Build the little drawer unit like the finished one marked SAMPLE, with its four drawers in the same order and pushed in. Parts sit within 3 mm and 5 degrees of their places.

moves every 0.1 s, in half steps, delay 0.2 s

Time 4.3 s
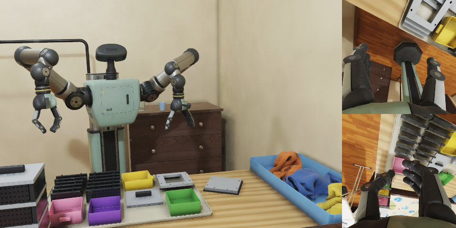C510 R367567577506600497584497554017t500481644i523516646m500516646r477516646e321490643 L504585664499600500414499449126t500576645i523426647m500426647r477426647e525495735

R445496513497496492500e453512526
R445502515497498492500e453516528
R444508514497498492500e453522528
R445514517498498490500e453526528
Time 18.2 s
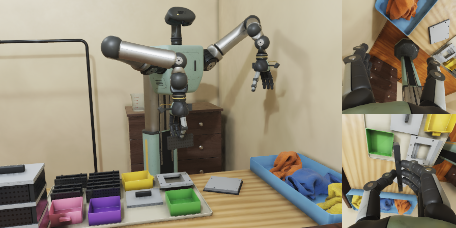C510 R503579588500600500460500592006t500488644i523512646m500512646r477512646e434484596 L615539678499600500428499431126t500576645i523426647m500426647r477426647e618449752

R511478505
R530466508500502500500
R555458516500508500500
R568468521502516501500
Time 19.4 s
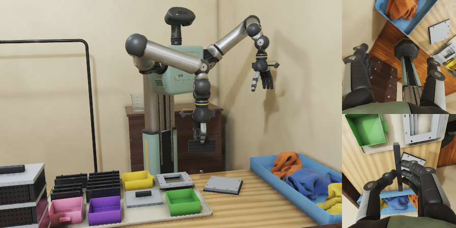C510 R528590594498600504494496600006t500488644i523512646m500512646r477512646e463485591 L614539678499600500428499431126t500576645i523426647m500426647r477426647e618449752

R557590515503532499500
R557584515502530496500
R554580513501528498500
R539566511501520498500
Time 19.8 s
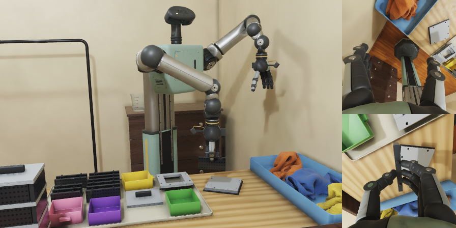C510 R540610597499600507519493598006t500488644i523512646m500512646r477512646e478497590 L615539678499600499428499431126t500576645i523426647m500426647r477426647e618448752

R521548508
R504530502
hold
hold
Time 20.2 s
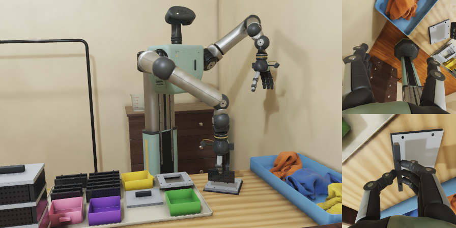C510 R549625599501600508533492594006t500488644i523512646m500512646r477512646e488508592 L615539678499600500428499431126t500576645i523426647m500426647r477426647e618448752

hold
hold
hold
hold
R497498501
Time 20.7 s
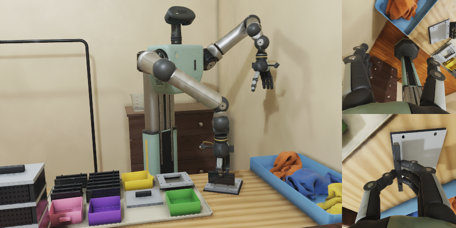C510 R549627599502600508533492594006t500488644i523512646m500512646r477512646e488509593 L615539678499600499428499431126t500576645i523426647m500426647r477426647e618448752

R497498501500502500500
hold
hold
R496510503498500499500
R495520502
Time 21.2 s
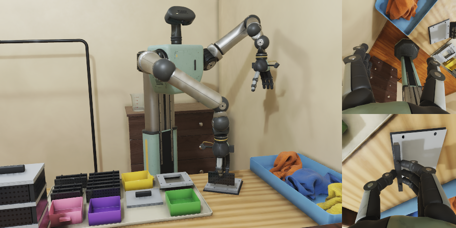C510 R549627599502600508534492594006t500488644i523512646m500512646r477512646e488509593 L614539678499600500428499431126t500576645i523426647m500426647r477426647e618448752

R495520502498498499500
R499514502
R499512502
R499510502
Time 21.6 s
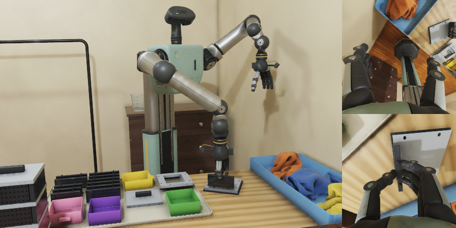C510 R548630599502600507534493594006t500488644i523512646m500512646r477512646e488511593 L615539678499600499428499431126t500576645i523426647m500426647r477426647e618448752

R499504502
R497502501
hold
hold
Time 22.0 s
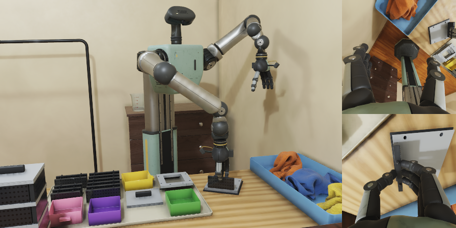C510 R548632599502600507533493594006t500488644i523512646m500512646r477512646e489513593 L614539678499600499428499431126t500576645i523426647m500426647r477426647e618448752

R497500501t500510496i500494498m500494498r500494498
Rt500499500i500499500m500499500r500499500
Ri500501500m500501500r500501500
Rt500499500
R497500501i500501500m500501500r500501500
Rt500499500i500501500m500501500r500501500
R499498502t500495500i500505500m500505500r500505500
Rt500493500i500507500m500507500r500507500
